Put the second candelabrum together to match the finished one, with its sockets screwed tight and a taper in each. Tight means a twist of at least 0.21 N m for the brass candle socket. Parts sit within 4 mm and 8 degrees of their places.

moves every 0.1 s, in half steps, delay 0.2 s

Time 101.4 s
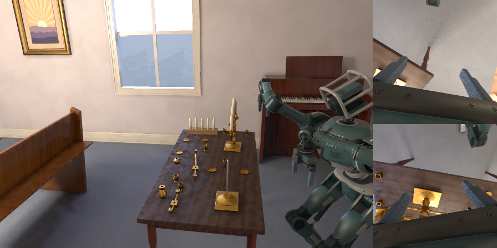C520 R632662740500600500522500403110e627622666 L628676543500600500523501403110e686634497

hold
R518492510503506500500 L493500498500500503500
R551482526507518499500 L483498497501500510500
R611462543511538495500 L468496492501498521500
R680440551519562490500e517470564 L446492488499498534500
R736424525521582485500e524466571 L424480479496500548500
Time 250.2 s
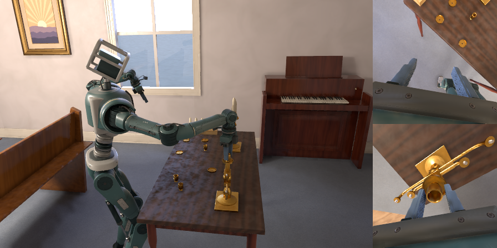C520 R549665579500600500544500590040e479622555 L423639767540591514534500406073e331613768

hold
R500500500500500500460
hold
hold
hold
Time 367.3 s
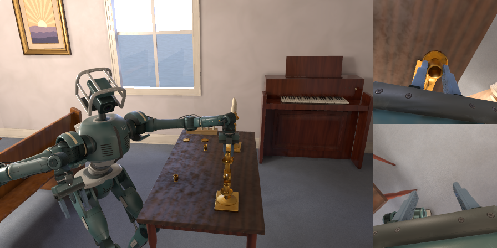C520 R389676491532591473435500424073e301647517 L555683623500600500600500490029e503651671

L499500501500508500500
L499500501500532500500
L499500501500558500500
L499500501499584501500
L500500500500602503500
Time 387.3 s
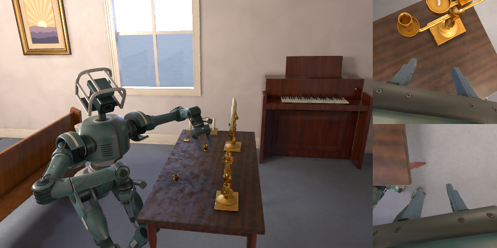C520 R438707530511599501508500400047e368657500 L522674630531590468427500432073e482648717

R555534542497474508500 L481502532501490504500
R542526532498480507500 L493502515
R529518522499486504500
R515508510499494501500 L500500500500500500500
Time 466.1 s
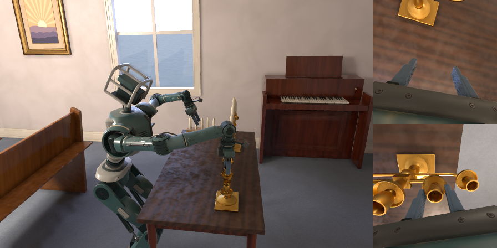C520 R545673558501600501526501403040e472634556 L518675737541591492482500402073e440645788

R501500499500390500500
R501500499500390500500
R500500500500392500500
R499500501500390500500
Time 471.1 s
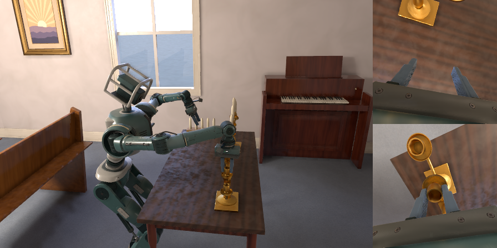C520 R545673559501600501420500560030e471633556 L518675737541591492482500402073e440645788

R499500496500562500500
R499500496500558500500
R499500499500544500500
R499500499500520500500
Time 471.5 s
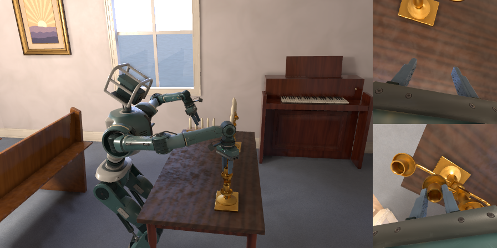C520 R545673559501600501456500590030e471633556 L518675737541591492482500402073e440645788

hold
hold
R499500499500500500510
hold
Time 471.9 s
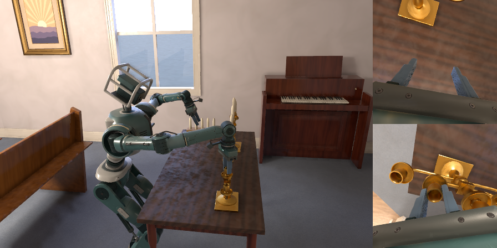C520 R545673559501600501469500595030e471633556 L518675737541591492482500402073e440645788

hold
hold
R500500500500484500500
R500500500500458500500
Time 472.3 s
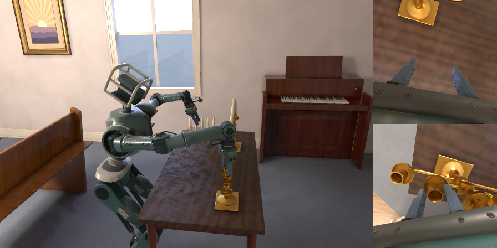C520 R545673558501600501470500595040e471633556 L518675737541591492482500402073e440645788

R500500500500432500500
R500500500500408500500
R500500500500396500500
R500500500500392500500
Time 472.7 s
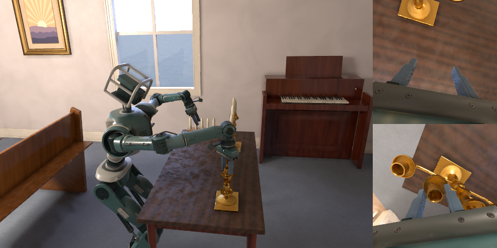C520 R545673558501600501436500577040e471633555 L518675737541591492482500402073e440645788

R500500500500390500500
R500500500500390500500
R500500500500392500500
R501500499500392500500
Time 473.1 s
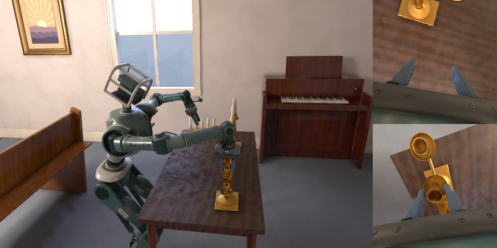C520 R545673558501600501400501494040e471633556 L518675737541591492482500402073e440645788

R501500499500392500500
R500500500500390500500
R499500501500390500500
R500500500500390500500
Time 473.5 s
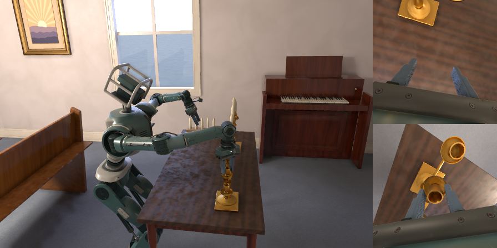C520 R545673558501600501429501430040e472634556 L518675737541591492482500402073e440645788

R500500500500390500500
R501500501501390499500
R500500500501392499500
R500500500500392500500
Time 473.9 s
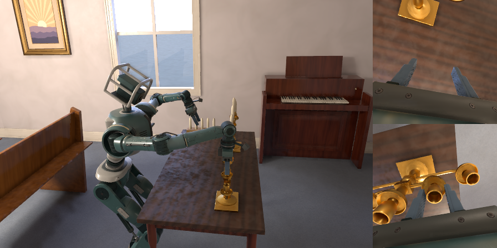C520 R545673558501600501515501401040e472634556 L518675737541591492482500402073e440645788

R500500500500392500500
R500500500500390500500
R499500499500390500500
R500500500500392500500
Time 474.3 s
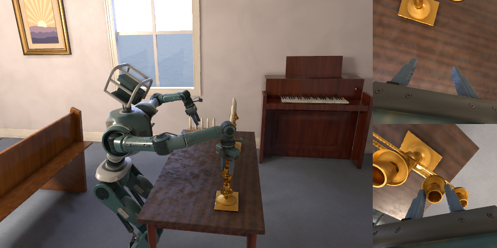C520 R545673558501600501583500444040e472634556 L518675737541591492482500402073e440645788

R500500500500406500500
R500500500500434500500
R500500500500452500500
R500500500500458500500
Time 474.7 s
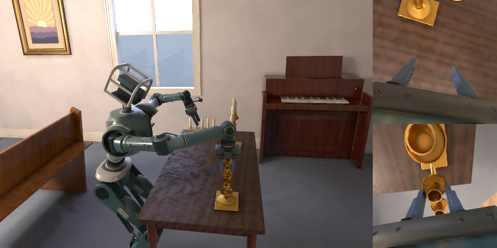C520 R545673558501600501600499509040e472634556 L518675737541591492482500402073e440645788

R500500500500470500500
R500500500500486500500
hold
hold
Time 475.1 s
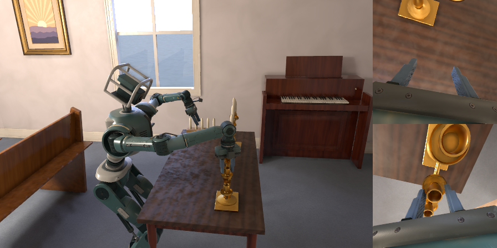C520 R545673558501600501595499531040e472635556 L518675737541591492482500402073e440645788

R500500500500502500461
hold
hold
hold
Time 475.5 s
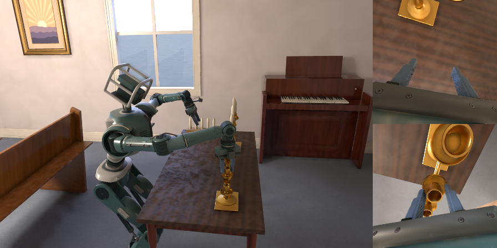C520 R545673558501600501595499531032e472635556 L518675737541591492482500402073e440645788

hold
hold
R500500500500504500500
R500500500500526500500
R500500500500554500500
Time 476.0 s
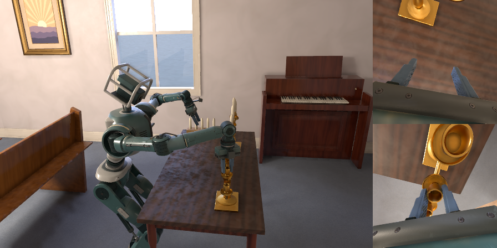C520 R545673558501600501596499529030e472635556 L518675737541591492482500402073e440645788

R501500501500582500500
R501500501500600500500e499492501
R501500501500606500500
R503500500500608500500
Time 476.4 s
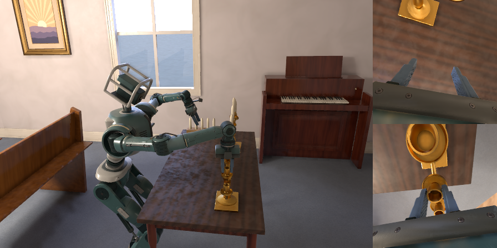C520 R545673558501600501593500463030e472634556 L518674737541591492482500402073e440645788

R503500500500610500500
R503500500500610500500
R503500500500610500500
R503500500500610500500
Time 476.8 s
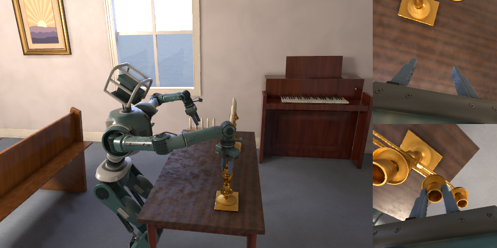C520 R545673558501600501536501407030e471634556 L518674737541591492482500402073e440645788

R503500500500610500500
R503500500500608500500
R501500499500610500500
R503500497500610500500
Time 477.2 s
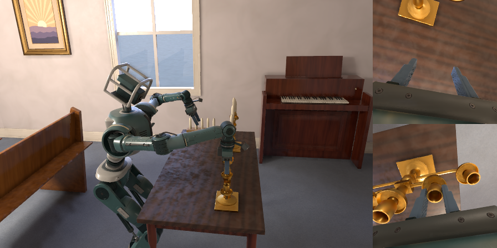C520 R545673558501600501465502406030e471634555 L518674737541591492482500402073e440645788

R503500497500610500500
R503500497500610500500
R503500497499610501500
R501500499499610501500
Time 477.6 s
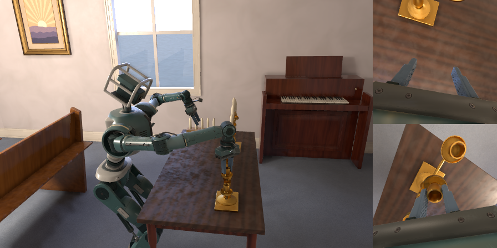C520 R545674559501600501404502473030e471634555 L518674737541591492482500402073e440645788

R501500499500608500500
R501500499500608500500
R500500497500610500500
R500500497500606500500
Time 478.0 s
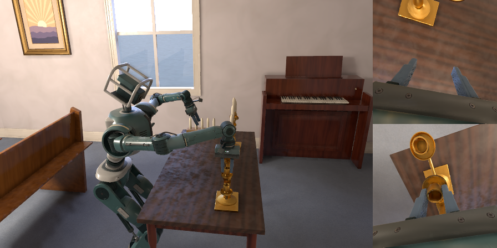C520 R545674559501600501410501543030e471633555 L518675737541591492482500402073e440645788

R500500497500580500500
R501500499500556500500
R501500499500544500500
R501500499500538500500
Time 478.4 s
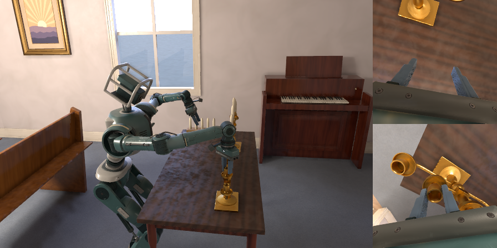C520 R545674558501600501456500590030e471633555 L518675737541591492482500402073e440645788

R500500497500524500500
hold
hold
R501500499500500500510
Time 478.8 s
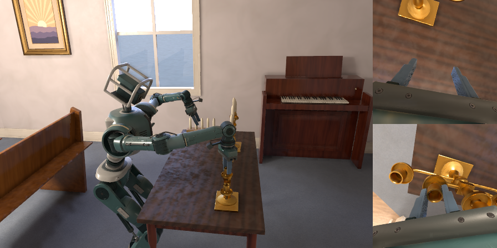C520 R545674558501600501470499595030e471633555 L518675737541591492482500402073e440645788

Re500492503
R500500500
R499500501
R500500500500494500500
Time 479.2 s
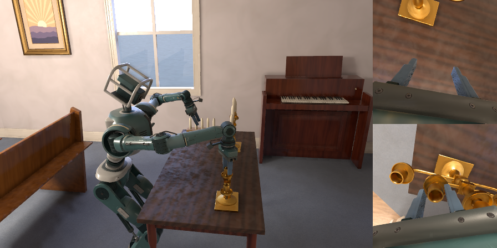C520 R545674558501600501470499595040e471632556 L518675737541591492482500402073e440645788

R500500500500472500500
R500500500500446500500
R500500500500418500500
R500500500500400500500
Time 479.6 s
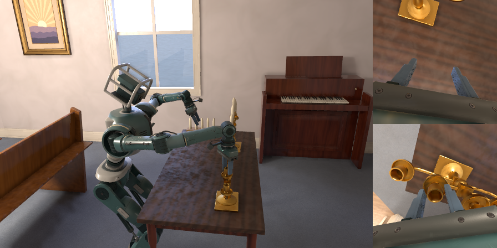C520 R545674558501600501444500583040e471632555 L518675737541591492482500402073e440645788

R500500500500392500500
R500500500500392500500
R500502500500392500500
R500502500500390500500
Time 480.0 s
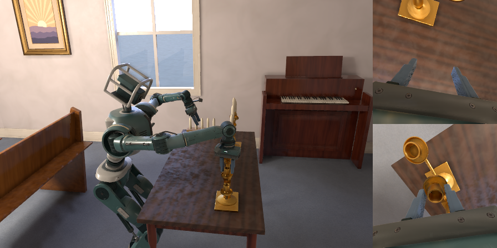C520 R545674558501600502401501516040e471633556 L518675737541591492482500402073e440645788

R500500500500390500500
R500498500500390500500
R500500500500390500500
R500500500499392499500
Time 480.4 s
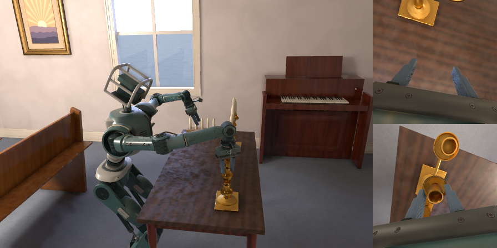C520 R545674558501600502422501437040e472633556 L518675737541591492482500402073e440645788

R500500500499392499500
R500500500500390500500
R500500500501390501500
R500500500500392500500
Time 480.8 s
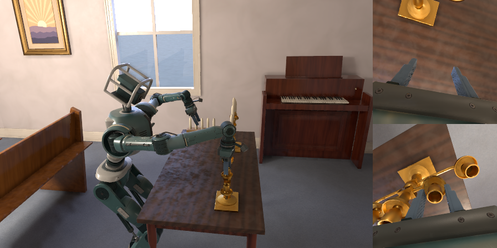C520 R545674558501600501484501401040e472634556 L518675737541591492482500402073e440645788

R500500500500392500500
R500500500500390500500
R500500500501390499500
R500500500501390499500
